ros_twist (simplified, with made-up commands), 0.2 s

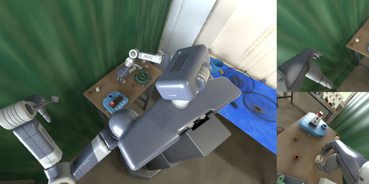R 512 -28 34, 0 0 -100, -20 98 0, 35, tips 15 22 124, 24 71 125, 6 72 125, -10 40 66, -21 40 59. L 354 476 326, 0 0 -100, -100 0 0, 96, tips 15 12 123, 21 -106 124, 4 -106 125, -13 -107 122, -28 -104 102. Base. Camera -63 297 956, 39 -34 -86, -53 -84 9

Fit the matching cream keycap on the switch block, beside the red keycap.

right_twist: {linear: {x: 0.001, y: 0.001, z: -0.054}, angular: {x: 0.00, y: 0.00, z: 0.00}}
right_gripper: {position: 0.033}
right_thumb: {thumb_x: -0.002, thumb_y: 0.000, thumb_z: 0.002}
right_index: {index_x: -0.005, index_y: 0.001, index_z: 0.000}
right_middle: {middle_x: 0.000, middle_y: -0.006, middle_z: 0.000}
right_ring: {ring_x: 0.000, ring_y: 0.000, ring_z: 0.000}
right_little: {little_x: 0.000, little_y: 0.000, little_z: 0.000}
left_twist: {linear: {x: 0.000, y: 0.000, z: 0.000}, angular: {x: 0.00, y: 0.00, z: 0.00}}
left_gripper: {position: 0.096}
left_thumb: {thumb_x: 0.000, thumb_y: 0.000, thumb_z: 0.000}
left_index: {index_x: 0.000, index_y: 0.000, index_z: 0.000}
left_middle: {middle_x: 0.000, middle_y: 0.000, middle_z: 0.000}
left_ring: {ring_x: 0.000, ring_y: 0.000, ring_z: 0.000}
left_little: {little_x: 0.000, little_y: 0.000, little_z: 0.000}
cmd_vel: {linear: {x: 0.000, y: 0.000}, angular: {z: 0.00}}
